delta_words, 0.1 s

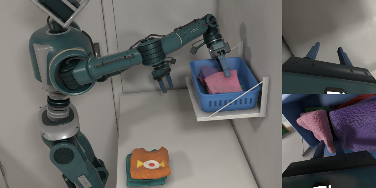R 273 667 1335, 28 80 -53, 3 54 84, 30. L 68 975 1838, 30 93 -20, -55 0 -84, 60. Base. Camera 1845, -4 48 88, 100 8 0

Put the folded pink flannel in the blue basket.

R left 3 up 13 away 9 tipaway 1 L right 0 B500500500
